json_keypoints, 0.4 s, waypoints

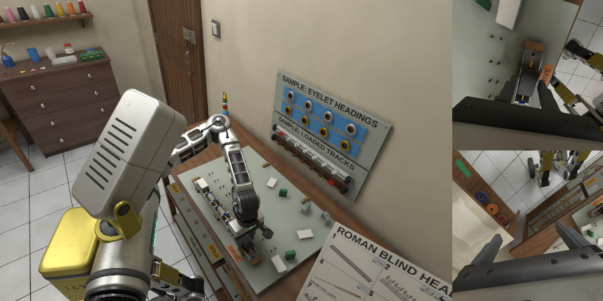R 270 -300 315, 0 0 -100, 0 100 0, 110. L 365 93 69, 0 0 -100, -90 -43 0, 43. Base. Camera 259 -366 862, 8 77 -64, 99 -11 -1
{"right": {"points": [270.0, -299.6, 435.0, 270.0, -364.5, 315.0, 270.0, -234.5, 315.0]}, "left": {"points": [365.3, 92.5, 189.1, 336.9, 78.8, 69.1, 393.7, 106.2, 69.1]}, "base": [0.0, 0.0, 0.000]}

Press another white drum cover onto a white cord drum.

{"right": {"points": [270.0, -299.6, 434.9, 270.0, -364.5, 314.8, 270.0, -234.5, 314.9]}, "left": {"points": [366.5, 92.4, 198.5, 338.4, 78.6, 78.5, 394.9, 106.5, 78.6]}}
